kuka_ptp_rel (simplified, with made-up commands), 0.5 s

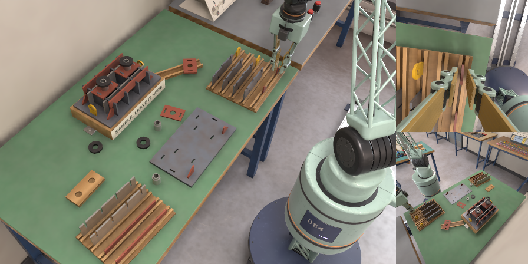R joints 130 24 133 0 24 49, -307 -407 876, 1 0 -100, -1 100 0, 19. Torso joints 21. Base. Camera 878 -60 2001, -52 -31 -80, -54 84 3

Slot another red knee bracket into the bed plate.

PTP_REL {A1 0.04, A2 0.55, A3 0.32, A4 0.04, A5 -0.89, A6 -0.08}
GRIP(0.0)
